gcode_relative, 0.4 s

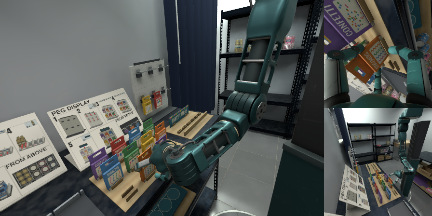R 197 382 55, 59 35 -73, -75 56 -34, 71, tips 0 -46 152, 32 19 151, -41 24 152. Base. Camera -236 462 462, 88 -31 -37, -37 -92 -11

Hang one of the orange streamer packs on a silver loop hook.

G91 G1 X0.1 Y0.2 Z1.2 A0.0 B0.0 C0.0 S48.6
M100 (thumb) 0.0 3.7 -0.2
M100 (index) -3.3 -1.8 -0.6
M100 (middle) 3.6 -1.9 -0.6
